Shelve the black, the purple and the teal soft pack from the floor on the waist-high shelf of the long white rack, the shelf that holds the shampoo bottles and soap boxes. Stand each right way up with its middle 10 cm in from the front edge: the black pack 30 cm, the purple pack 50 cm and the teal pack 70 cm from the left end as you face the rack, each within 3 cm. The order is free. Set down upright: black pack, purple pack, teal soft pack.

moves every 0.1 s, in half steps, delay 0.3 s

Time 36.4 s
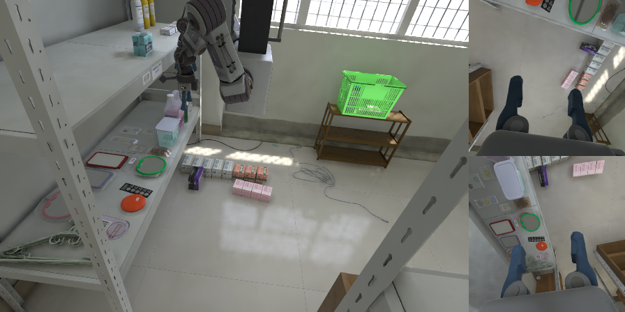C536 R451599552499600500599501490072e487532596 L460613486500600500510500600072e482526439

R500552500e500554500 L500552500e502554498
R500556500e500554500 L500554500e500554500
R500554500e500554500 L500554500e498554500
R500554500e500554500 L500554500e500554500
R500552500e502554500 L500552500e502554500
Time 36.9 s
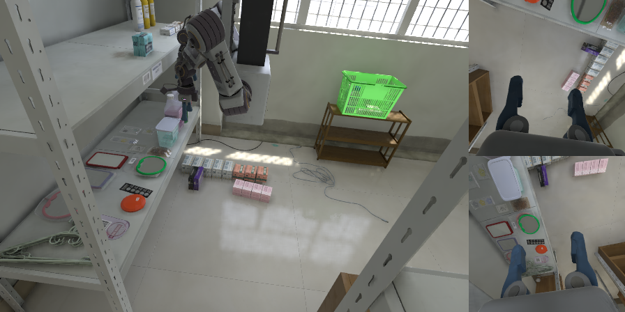C536 R451610552499600500599501490072e487543596 L460624486500600500510500600072e482537439

R500554500e500554500 L500554500e502556500
R500556500e500556500 L500556500e500556500
R500556500e500556500 L500558500e498556500
R500556500e500556500 L500558500e498556500
R500556500e500556500 L500556500e500556500
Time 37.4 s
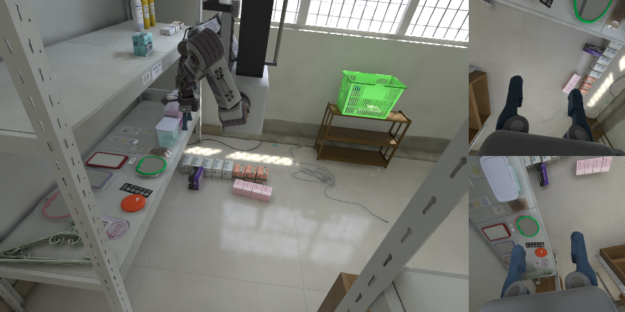C536 R451621552499600500599501490072e487555596 L460636486500600500510500600072e482548439

R500554500e500556500 L500554500e502556500
R500556500e500556500 L500554500e502556500
R500556500e500556500 L500554500e500556500
R500556500e500554500 L500554500e500556500
R500554500e500554500 L500556500e500554500
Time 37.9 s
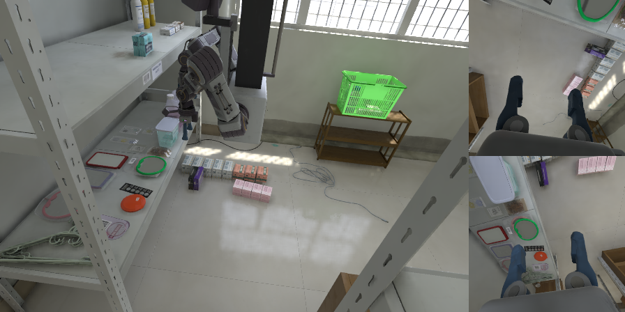C536 R451633552499600500599501490072e487566596 L460647486500600500510500600072e482560439

R500554500e500554500 L500554500e500554500
R500552500e500554500 L500554500e500554500
R500552500e500554500 L500552500e502554500
R500548500e502552500 L500548500e504554497
R500544500e506550499 L500542500e507552497
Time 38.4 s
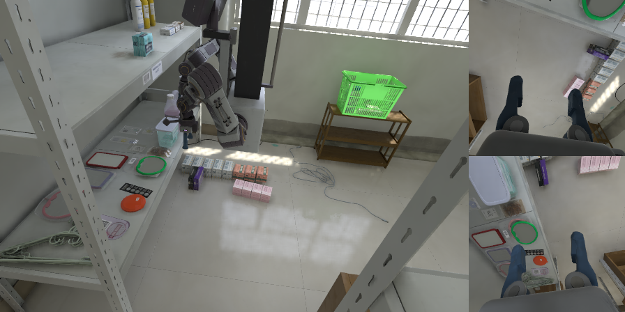C536 R451644552499600500599501490072e487577596 L460659486500600500510500600072e482571439

R500536500e506542497 L500536500e507546495
R500528500e504532499 L500528500e506534497
R500518500e502520500 L500518500e502520500
hold
hold
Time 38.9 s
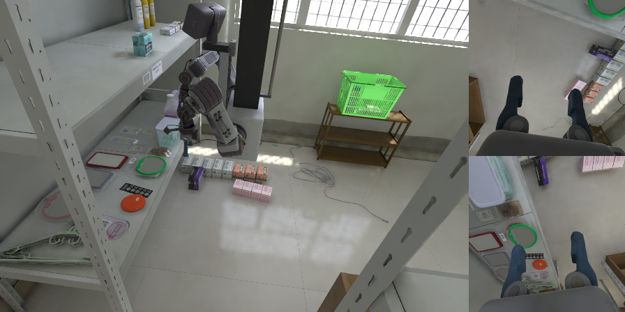C536 R451653552499600500599501490072e488587596 L461668486500600500510500600072e483581438

hold
R503528504
R506556509500500502494
R509594515 L500502500
R512616518500500502491
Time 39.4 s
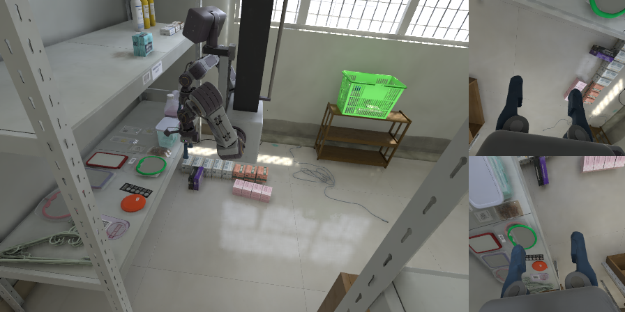C536 R451655552499600500599501490072e488588596 L460669486500600500510500600072e484582438

R514632520501500504500
R516638519501500504496
R516640519499500504500e441566513
R516638519499500504497e439574509
R516638519499500504500
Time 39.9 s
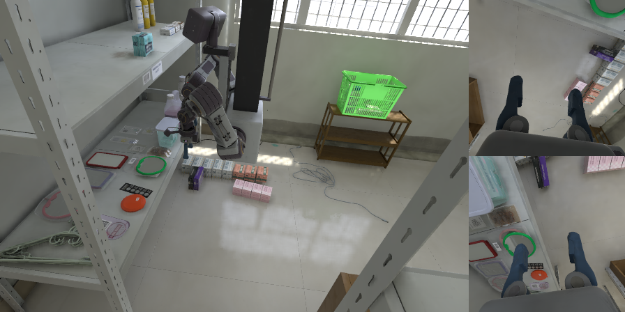C536 R453679555498600501599503490059e479597600 L460669486500600500510500600072e484582439

R516638521499500504496
R517640523499500506500
R517640527
R518638529502500510500
R520638531502502512500
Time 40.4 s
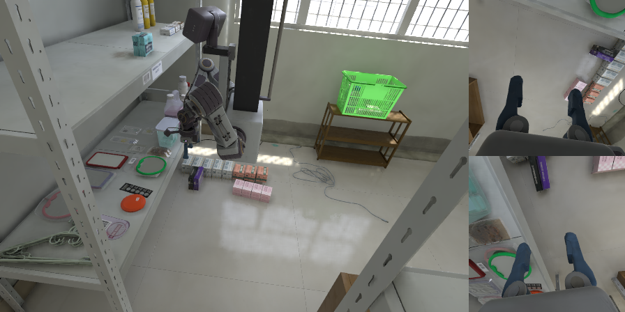C536 R456704559496600500599504490052e467613601 L460669486500600500510500600072e483582439

R521636535503502518500e484616513
R521636537502504522497
R522634543503504526500
R523632547503504528500
R525632548504504530500
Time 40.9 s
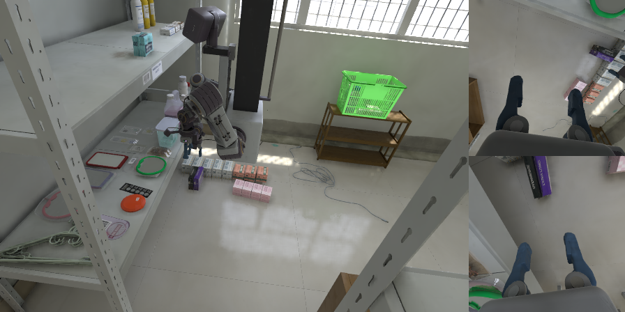C536 R459733565489599502599511489052e461636602 L460669486500600500510500600072e484582439

R524630551504504530500
R520626551505504526500
R511618549504504522500
R499600539501502516500
R489580530
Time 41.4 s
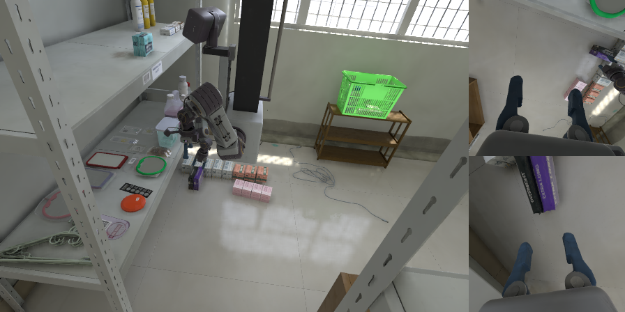C536 R464761573471596504595529486049e466659604 L460669486500600500510500600072e484582438

R487550519
hold
hold
hold
hold
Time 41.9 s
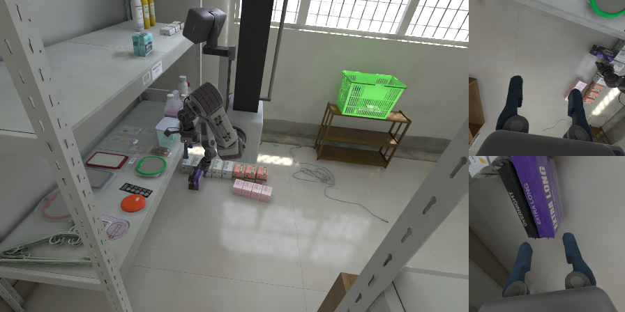C536 R464779580463593506592537485049e469671601 L461669486500600500510500600072e484582438

R496524499
R491546498502500500500
R491558498
R493554497
R498544498
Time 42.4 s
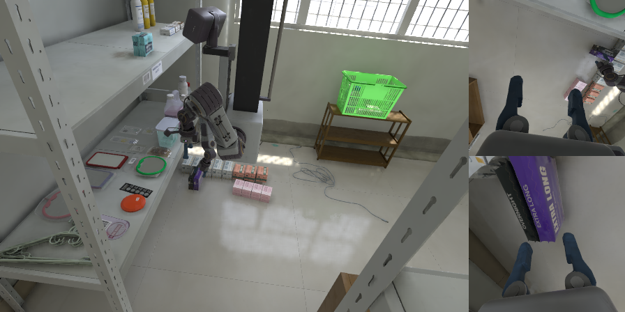C536 R463782581463593506591538485049e470674599 L460669486500600500510500600072e484582438

R500534502
R509524506
R518516509
R527508513
R532504518
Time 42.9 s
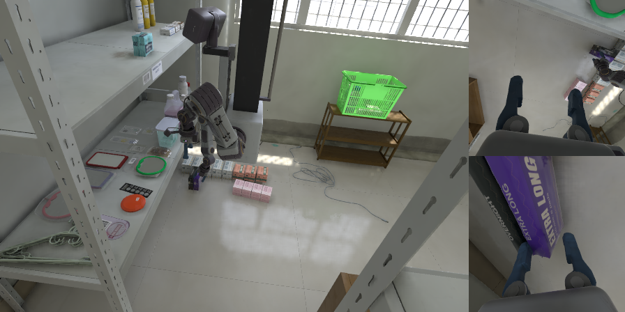C536 R462791581463593506592538485049e473681595 L460669486500600500510500600072e484582438

R528502529
R520502541
R512504551
R508508551
R502518544
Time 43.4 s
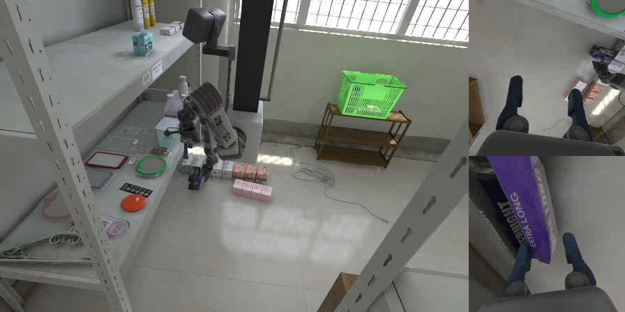C536 R468792585463593506592537485049e475682597 L461669486500600500510500600072e484582438

R498526531
R497524515
hold
R498504500
hold
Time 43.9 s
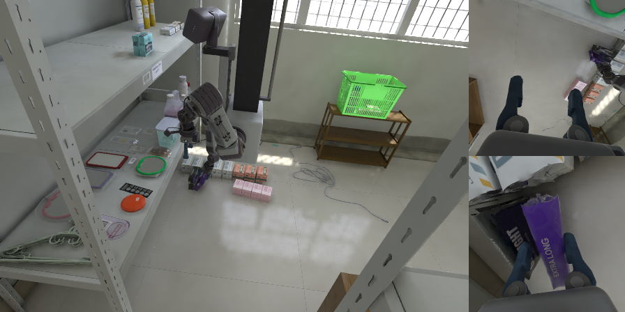C536 R468796593463593506592537485049e478684598 L461669486500600500510500600072e484582438

hold
hold
R497512496500502500500
R495522495498502500470
R495522495
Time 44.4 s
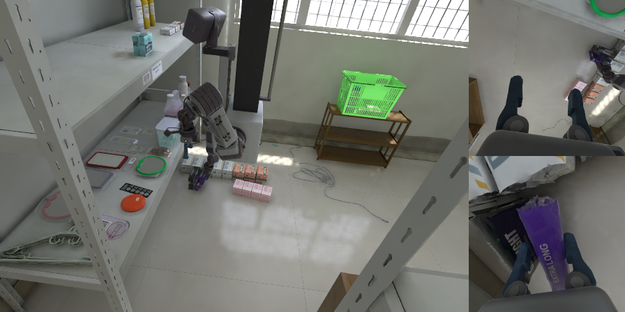C536 R468796593463593506592537485049e479685598 L461669486500600500510500600072e484582438

hold
R500504498500500500500
hold
hold
hold
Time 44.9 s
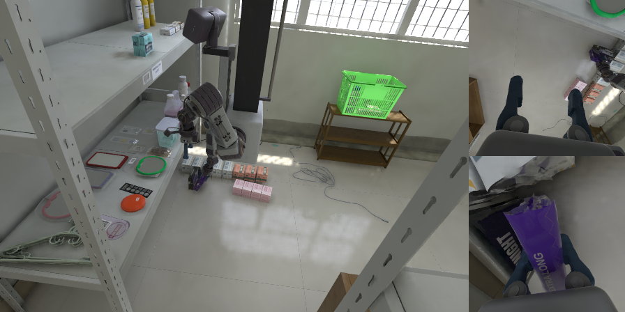C536 R467799592463593506591537484027e481687596 L461669486500600500510500600072e484582438

hold
R504496499
R513476493
R522454488500500498500
R527430479500496490500
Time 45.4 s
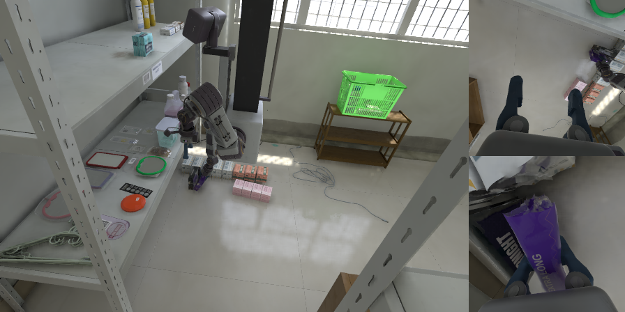C536 R467799592463593506591537484020e481687596 L461669486500600500510500600072e484582438

R523412471498492480500
R513394461497490472500e438396528
R497380452494490471500
R481372442495492472500
R471370440498496476500
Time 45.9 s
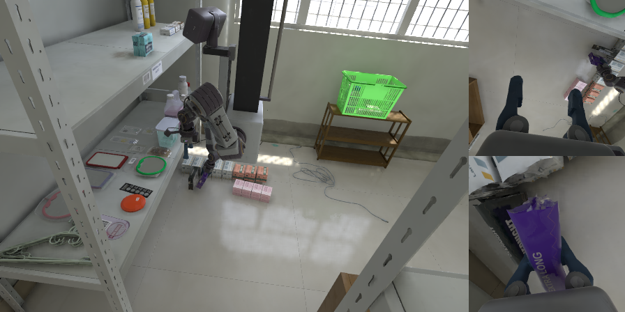C536 R472785588471596505595529487020e472675602 L461669486500600500510500600072e484582438

R466372439498498480500
R464372440499500482500
R464372440499500482500
R465368443499500482500
R468366447501500482500
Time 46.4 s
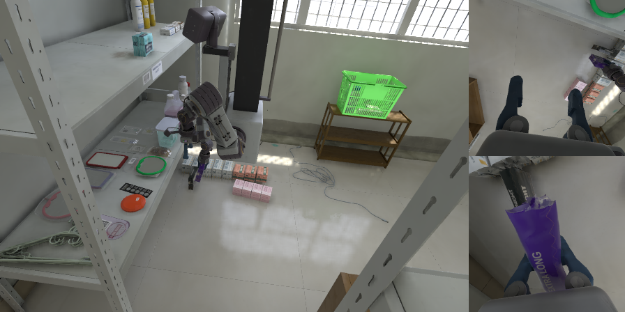C536 R467759576486599501598514489020e463651603 L461669486500600500510500600072e483582439

R470364451501500482500
R473362456
R478362459500500490500
R481360465
R486358468
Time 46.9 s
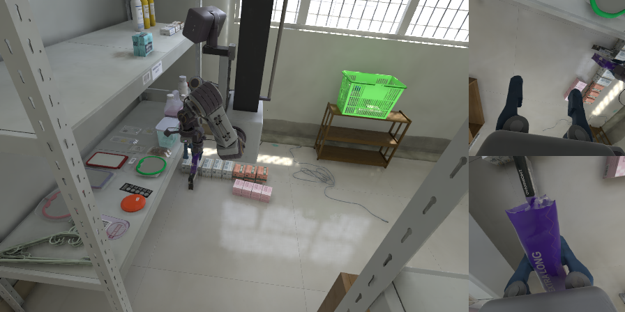C536 R460731565498600499599502489020e460627598 L460669486500600500510500600072e483582439

R489356472
R491354473
R491354475e574414504
R494354477e578424506
R494354479e578434504
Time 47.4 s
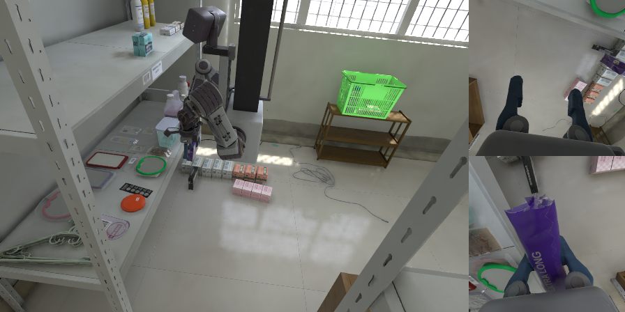C536 R457699558499600499599500489020e470604596 L460669486500600500510500600072e483582439

R494354479e577440498
R494358479e570448491
R494364479e562456484
R495386483
R497412484
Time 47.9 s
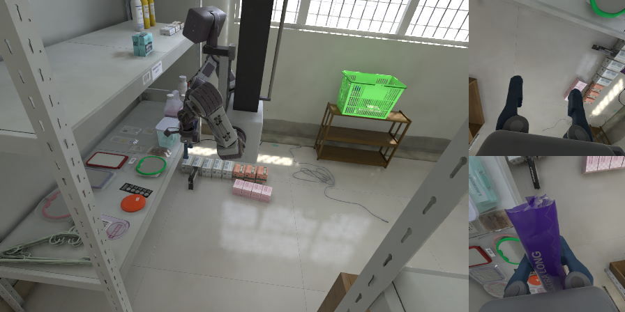C536 R456672554499600500599500489020e487590597 L461669486500600500510500600072e483582439

R498448490
R499474494
hold
hold
hold
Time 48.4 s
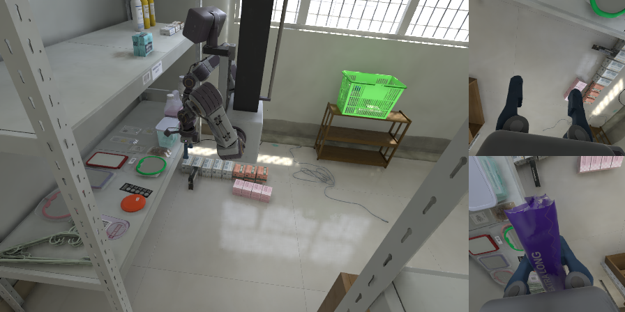C536 R455655551500600500599500489020e494585595 L461669486500600500510500600072e483582439

hold
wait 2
R500496500 L500496500
R500490500e500490500 L500490500e500492500
R500482500e500482500 L500482500e500482500
R500474500e500472500 L500474500e498472500
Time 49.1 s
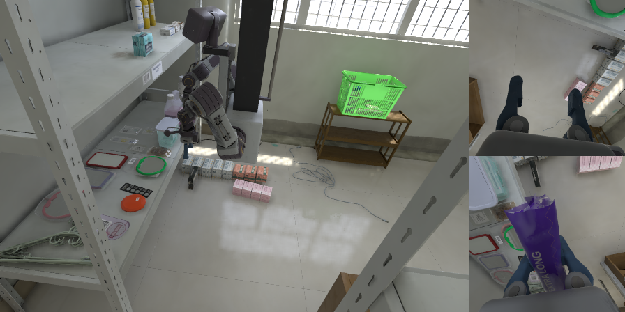C536 R455655551500600500599500489020e494584594 L461669486500600500510500600072e484582439

R500466500e500464500 L500466500e498464500
R500458500e500456500 L500458500e498456500
R500448500e500450500 L500450500e500450500
R500442500e502446500 L500442500e502446500
R500434500e506442499 L500436500e507444497
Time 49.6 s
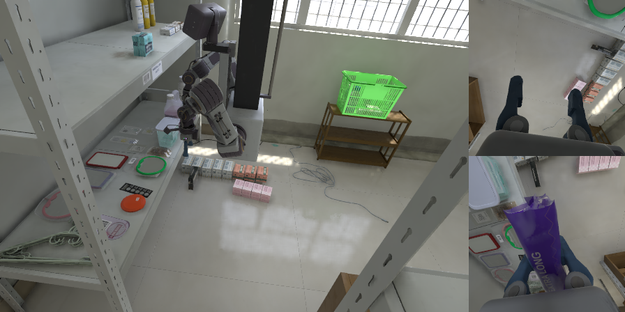C536 R455650551500600500599500489020e494579594 L461665486500600500510500600072e484577438

R500436500e504442499 L500436500e506444497
R500438500e504442499 L500440500e504444499
R500442500e502444500 L500442500e502444500
R500442500e502444500 L500444500e502444500
R500444500e500444500 L500444500e500446500
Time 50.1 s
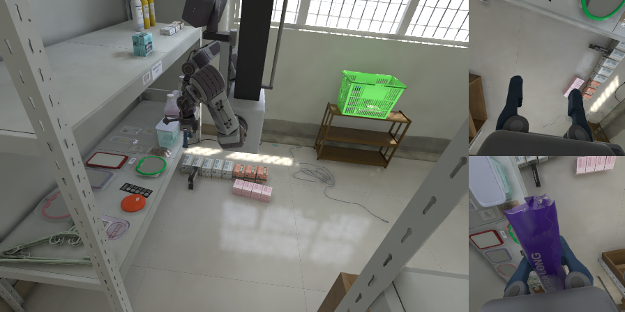C536 R455638551500600500599500489020e495567594 L461652486500600500510500600072e485565438

R500444500e500444500 L500444500e500444500
R500446500e498444500 L500446500e498444500
R500446500e498444500 L500446500e498444500
R500444500e500444500 L500444500e500444500
R500444500e500444500 L500444500e500444500
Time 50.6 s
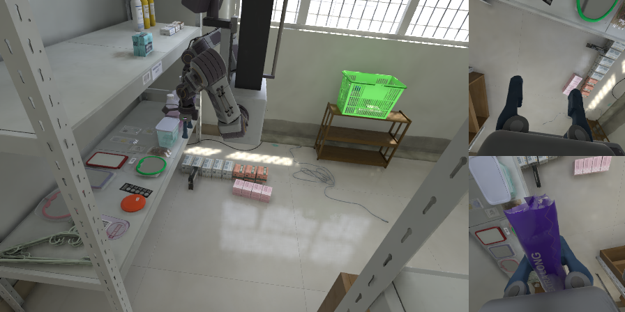C536 R455626551500600500599500489020e495556594 L461641486500600500510500600072e485554438

R500442500e502444500 L500442500e502444500
R500444500e500444500 L500444500e500444500
R500446500e500444500 L500446500e498444500
R500444500e500444500 L500444500e498444500
R500444500e500444500 L500446500e498444500
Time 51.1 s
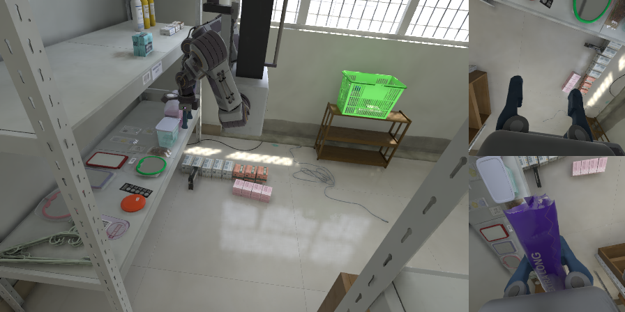C536 R455614551500600500599500489020e495544594 L461628486500600500510500600072e485542438

R500444500e500444500 L500446500e500444502
R500442500e500444500 L500444500e500444500
R500444500e500444500 L500444500e500444500
R500442500e500444500 L500442500e502444500
R500444500e500444500 L500444500e500444500
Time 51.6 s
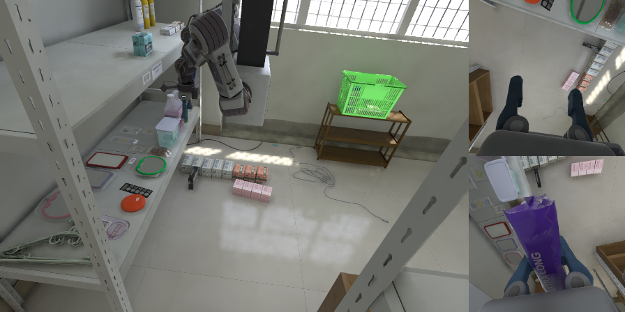C536 R455603551500600500599500489020e495533594 L461618486500600500510500600072e485531438

R500442500e500444500 L500444500e500444500
R500446500e500444500 L500446500e498444500
R500444500e500444500 L498444500e500444500
R500444500e500444500 L500444500e500444500
R500442500e500444500 L500442500e500444500
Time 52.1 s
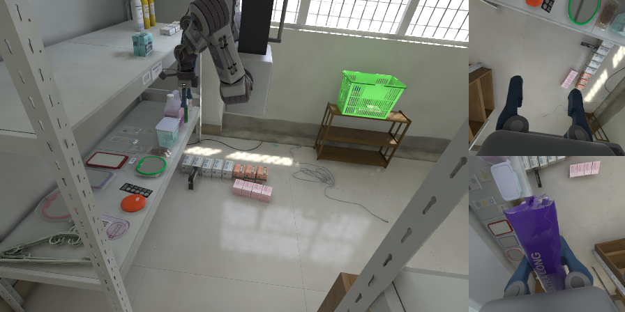C536 R455592551500600500599500489020e495521594 L461606486500600500510500600072e485519438

R500444500e500444500 L500444500e500444500
R500446500e500444500 L500446500e500444500
R500444500e500444500 L500446500e500444500
R500444500e500444500 L500444500e500444500
R500444500e500444500 L500444500e500444500
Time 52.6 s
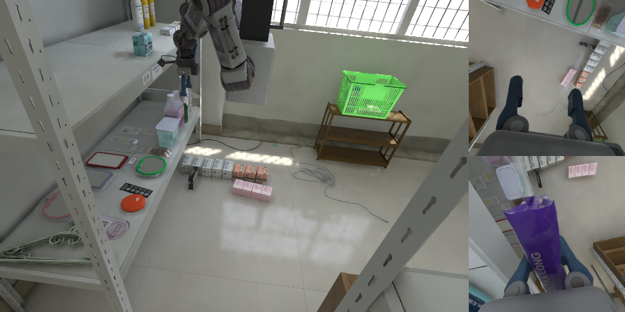C536 R455580551500600500599500489020e495510594 L461594486500600500510500600072e485508438

R500444500e500444500 L500444500e500444500
R500444500e500444500 L500444500e500444500
R500444500e500444500 L500446500e498444500
R498446500e498444500 L500446500e498444500
R498450500e496446501 L500450500e494444503
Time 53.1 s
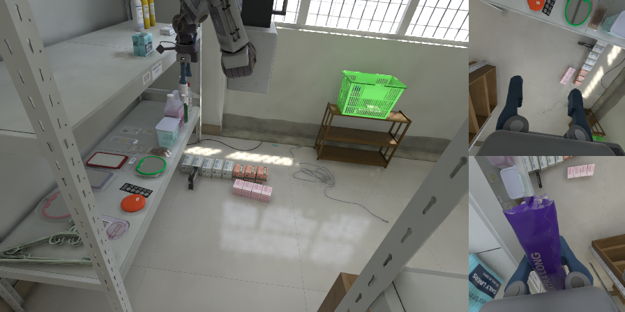C536 R455569551500600500599500489020e495498594 L461583486500600500510500600072e485496438

R500456500e494446501 L500456500e493446503
R500462500e496456501 L500464500e493454503
R500470500e498466500 L500472500e496466503
R500480500e498480500 L500480500e500480500
R500488500
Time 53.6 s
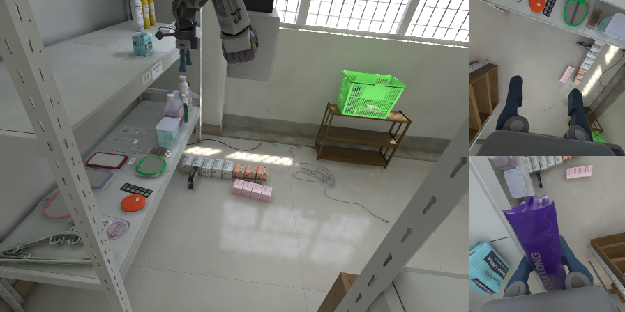C536 R455558551500600500599500489020e494487594 L461572486500600500510500600072e484485438

hold
hold
hold
hold
L500498500
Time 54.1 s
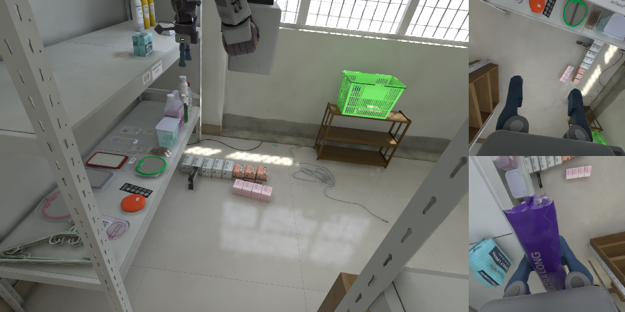C536 R455555551500600500599500489020e494485594 L461570486500600500510500600072e483482439

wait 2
B500506500
B500517500
B500530500
B501543500
B501553500
B501561500
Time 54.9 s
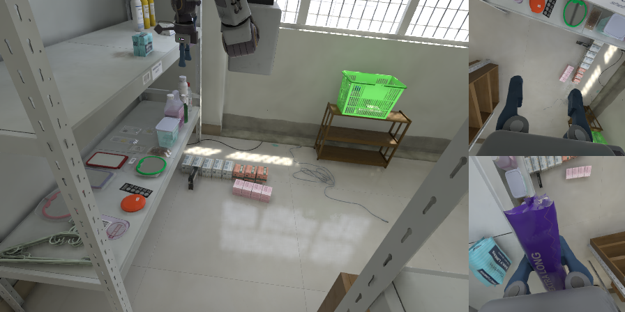C536 R454555548500600500599500489020e493485588 L460570483500600500510500600072e483482433

B501566500
B501568500
B501566500
B501562500
B501556500
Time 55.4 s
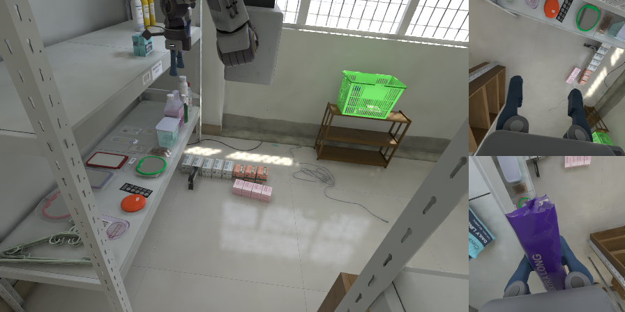C536 R451555518500600500599500489020e490485558 L457569453500600500510500600072e479482402

B500547500
B500536500
B500523500
B500510500
hold
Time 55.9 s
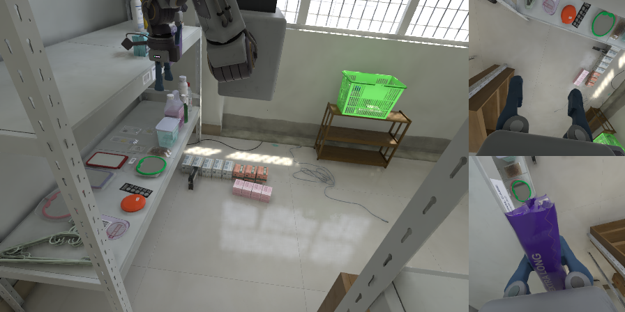C536 R448555489500600499599500489020e487485531 L454569424500600500510500600072e477482375

hold
hold
hold
hold
hold
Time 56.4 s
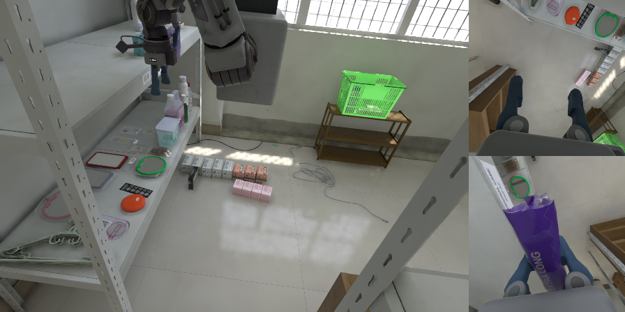C536 R448555486500600500599500489020e487485529 L453569421500600500510500600072e476482373

R476500502
R450502505
R416504510500500498500
R392506512
R378508513500500498500
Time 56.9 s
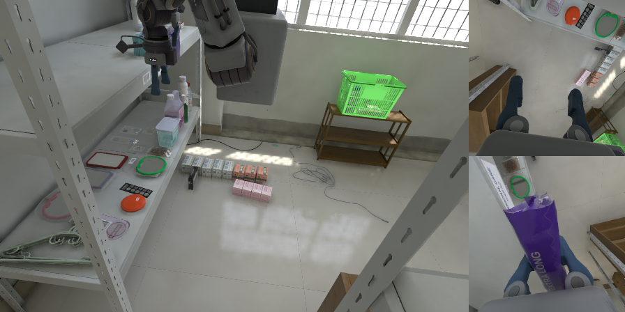C536 R445555486501600500599499489020e485485527 L454569420500600500510500600072e476482373

R372508514
R370508514502498500500
R374508513502498500500
R388510513
R408512509
